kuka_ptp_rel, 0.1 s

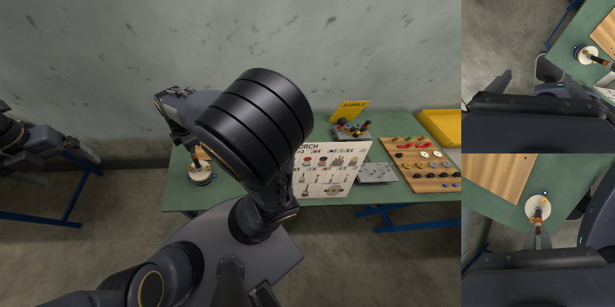R joints -77 37 -66 108 16 62 92, 378 -73 267, 0 0 -100, -100 -9 0, 9. L joints -14 4 1 92 -19 90 16, 384 226 409, 0 0 -100, 0 -100 0, 110. Torso joints 586. Base. Head -32 59. Camera 29 -35 764, 44 -27 -86, -52 -85 0

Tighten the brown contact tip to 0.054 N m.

R: PTP_REL {A1 -1.48, A2 2.29, A3 -2.96, A4 0.19, A5 2.78, A6 0.63, A7 9.25}
R: GRIP(0.0)
